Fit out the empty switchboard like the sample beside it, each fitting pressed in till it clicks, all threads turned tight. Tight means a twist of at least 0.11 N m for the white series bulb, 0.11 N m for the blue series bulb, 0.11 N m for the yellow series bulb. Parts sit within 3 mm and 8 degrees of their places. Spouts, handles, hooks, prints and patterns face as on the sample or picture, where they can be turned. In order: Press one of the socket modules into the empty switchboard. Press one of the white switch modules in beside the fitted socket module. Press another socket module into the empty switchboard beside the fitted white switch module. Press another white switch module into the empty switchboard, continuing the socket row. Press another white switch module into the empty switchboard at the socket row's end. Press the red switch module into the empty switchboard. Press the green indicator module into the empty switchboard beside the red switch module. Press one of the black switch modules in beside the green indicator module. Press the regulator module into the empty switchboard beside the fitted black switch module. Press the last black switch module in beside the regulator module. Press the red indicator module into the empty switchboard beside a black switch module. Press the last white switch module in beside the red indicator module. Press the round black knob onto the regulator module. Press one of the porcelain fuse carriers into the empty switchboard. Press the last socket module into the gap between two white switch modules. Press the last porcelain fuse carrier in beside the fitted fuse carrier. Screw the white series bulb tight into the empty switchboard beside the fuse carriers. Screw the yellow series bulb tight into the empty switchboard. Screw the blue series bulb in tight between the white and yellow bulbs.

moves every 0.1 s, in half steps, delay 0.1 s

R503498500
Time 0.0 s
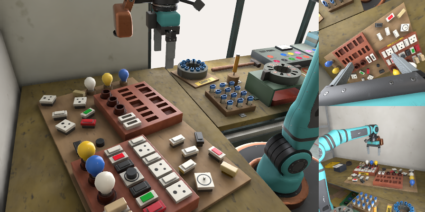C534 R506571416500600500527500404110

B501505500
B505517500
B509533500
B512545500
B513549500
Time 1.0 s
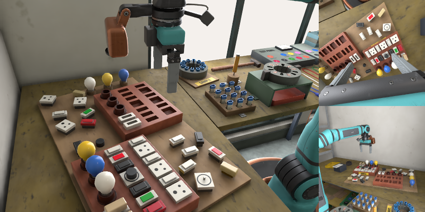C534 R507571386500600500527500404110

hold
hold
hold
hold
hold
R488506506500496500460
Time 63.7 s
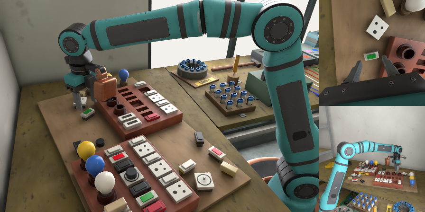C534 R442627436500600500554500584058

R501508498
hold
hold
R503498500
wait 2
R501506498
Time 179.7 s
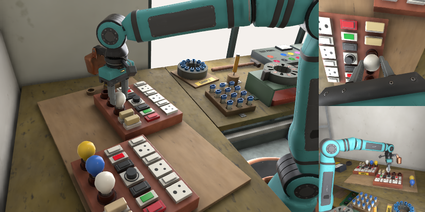C534 R471617432500600500432500427044

R501498498500630500500
R501498498500630500500
R501498498500630500500
R501498498500632500500
R503498500500632500500
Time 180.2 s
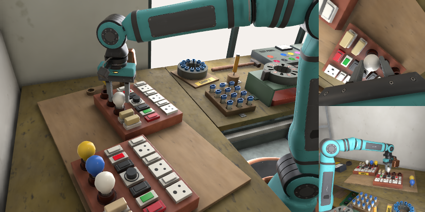C534 R471618432500600500401500516044

R503498500500630500500
R501498498500630500500
R501496498500630500500
R501496498500624500500
R503496500500588500497
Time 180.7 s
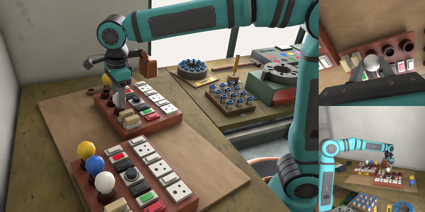C534 R471618432500600500458500591045

R503496500500548500505
hold
R501498498500506500507
hold
hold
hold
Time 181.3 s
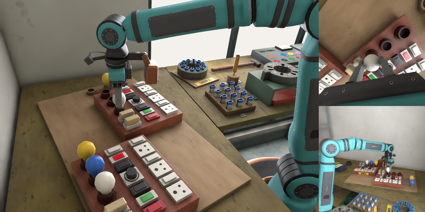C534 R471618432500600500486500599043

hold
R503498500500502500510
R503498500500502500508
R503496500
hold
hold
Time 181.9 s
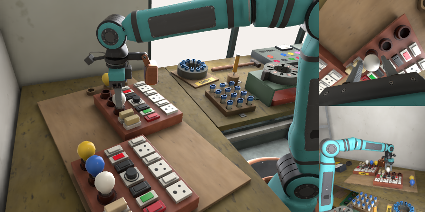C534 R471618432500600500487500599053

hold
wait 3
R501480498
R501460498
R502432501500498500500
R500420510500490500500
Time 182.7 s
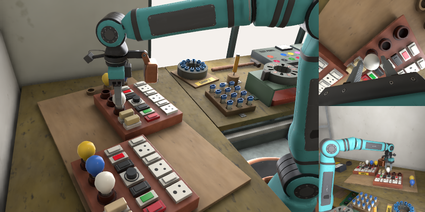C534 R470615432500600500487500599051

R487432543500464500500
R471458579500436500504
R462490607500414500500
R456512618500406500500
R459520620500404500500
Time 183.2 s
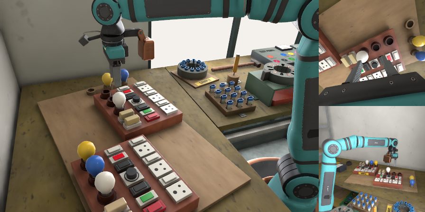C534 R466604443500600500457500590055

R459524620502404501500
R459524620502402501500
R457524619502402501500
R457528619502404501500
R458532615502408501500
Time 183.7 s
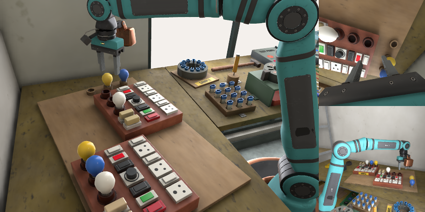C534 R457609468500600499408501539055

R468536592502426501500
R479538565502446501500
R490534535502470501500
R498526516
R499516504
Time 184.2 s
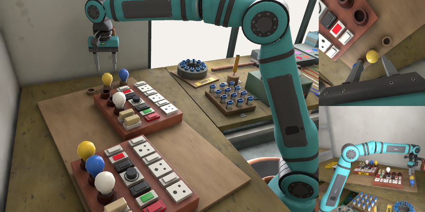C534 R450617487500600500401500488055

R502508501
hold
hold
R501498498
hold
hold
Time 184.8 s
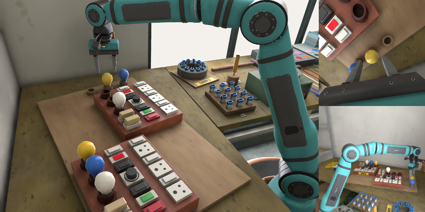C534 R449619488500600500401500487055

R504506498
R504514498
R504528498
R503536500
R503536500
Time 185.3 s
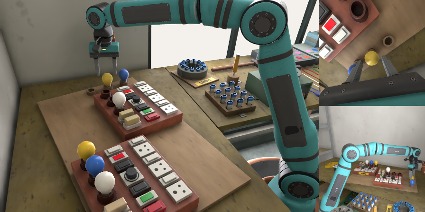C534 R450623487500600500401500487055

R503528500
R503518500
R504510498
hold
R501498498
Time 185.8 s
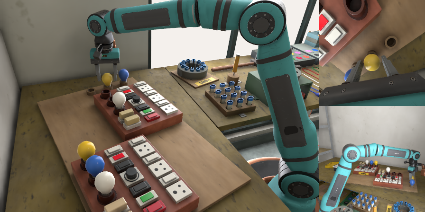C534 R450629488500600500401500487055

hold
R501496498500500500486
hold
hold
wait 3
R503480500
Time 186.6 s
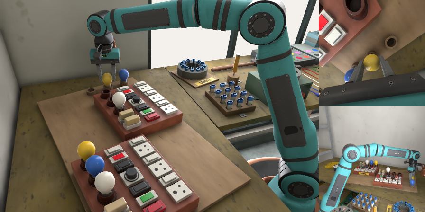C534 R450629487500600500401500487044

R503460500500498500500
R502434497500492500500
R502422494500484500500
R503430487500460500500
R505448481500434500500
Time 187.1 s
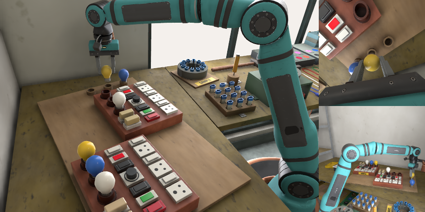C534 R450618487500600500402500481044

R506468477500416500500
R505480474500408500500
R505486474500406500500
R505488474499406502500
R505488474499406502500
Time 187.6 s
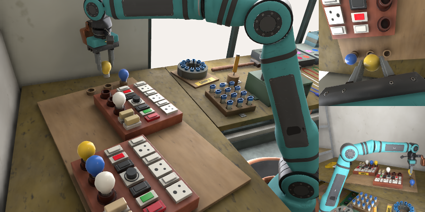C534 R450613482500600500432501426044

R505488474499406502500
R505488474500406500500
R505488474500406500500
R505488474500406500500
R505488474500406500500
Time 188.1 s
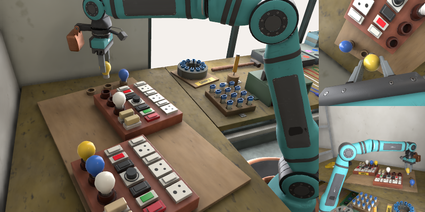C534 R451611477500600500496500400044

R505488474500406500500
R505486474500406500500
R507486475499406502500
R507486475499406502500
R507488475500406500500
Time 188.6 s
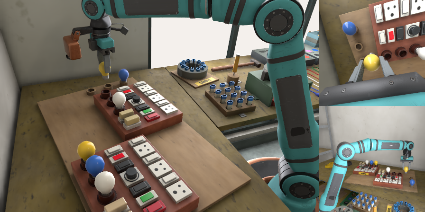C534 R452609471500600500562500422044

R505490474500406500500
R504490472500406500500
R505488474500406500500
R505488474500406500500
R505488474500406500500
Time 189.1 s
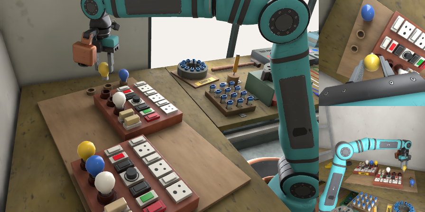C534 R453607465500600500599500488044

R505488474500406500500
R505488474500406500500
R505488474500406500500
R505488474500406500500
R505494474500408500500
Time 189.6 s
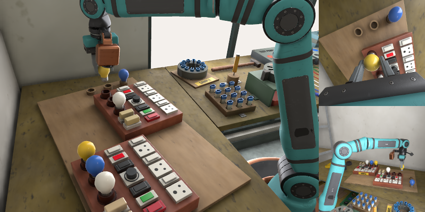C534 R453605460500600500583500556044

R507502475501412498500
R506518479501430498500
R504530485500450500500
R502534491500474500500
R502528497500488500500
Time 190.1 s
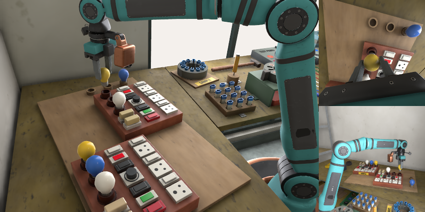C534 R454608456500600500548500588044

R502516497
R503508500
hold
hold
hold
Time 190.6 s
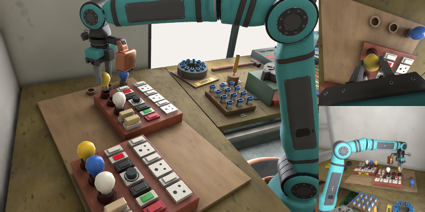C534 R454612456500600500546500589044

R502502497
R502506497
R502508497
R501510498
R503512500
R503516500
